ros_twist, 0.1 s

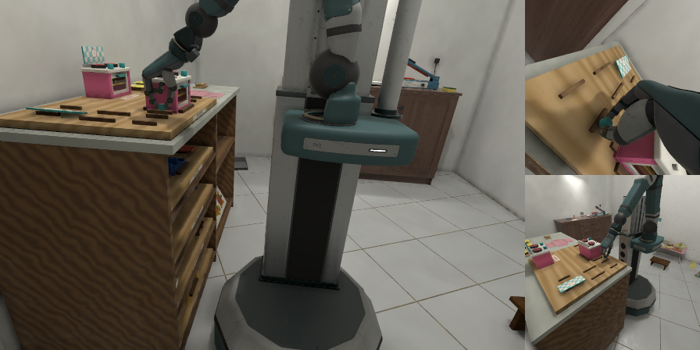R 12 -437 861, -17 -2 -98, 11 -99 0, 5, tips 15 32 124, 16 60 125, 7 44 69. Base. Camera 798 -104 1012, -92 -6 -39, -9 99 6

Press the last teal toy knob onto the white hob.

twist: {linear: {x: 0.188, y: 0.070, z: 0.116}, angular: {x: 0.08, y: -0.01, z: 0.37}}
gripper: {position: 0.000}
thumb: {thumb_x: 0.000, thumb_y: 0.000, thumb_z: 0.000}
index: {index_x: 0.000, index_y: 0.000, index_z: 0.000}
middle: {middle_x: 0.000, middle_y: 0.000, middle_z: 0.000}
cmd_vel: {linear: {x: 0.000, y: 0.000}, angular: {z: 0.00}}
